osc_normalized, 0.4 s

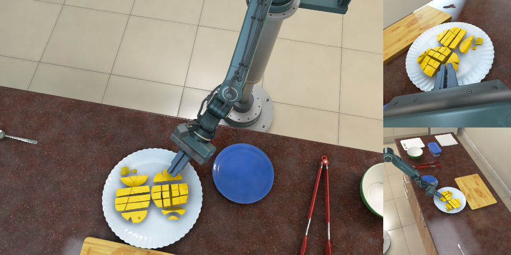R 638 -200 43, 70 -42 -58, -52 -86 0, 4. Camera 865 -102 947, -37 -8 -93, -19 98 0

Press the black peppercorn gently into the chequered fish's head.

[0.007, 0.002, -0.017, 0.000, 0.000, 0.000, 0.70]
